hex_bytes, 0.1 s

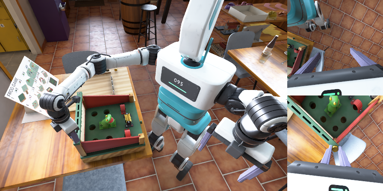R -307 683 365, 0 100 0, 76 0 -65, 27. L 264 521 200, 0 100 0, 71 0 -70, 128. Base. Camera 939, 2 73 69, 100 -2 0

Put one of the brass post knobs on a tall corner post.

7FE7FC826800800800DE8800800800800800800000800800800
